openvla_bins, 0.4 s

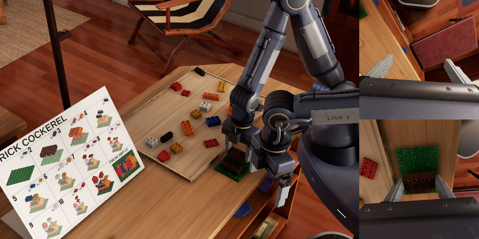R 189 110 1491, -1 77 64, 79 40 -47, 63. L 208 154 1099, -1 77 64, 38 59 -71, 110. Base. Camera 1084, 1 -77 -64

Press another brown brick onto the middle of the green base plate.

128 137 136 128 126 126 123 128 128 128 128 128 128 255 128 128 128
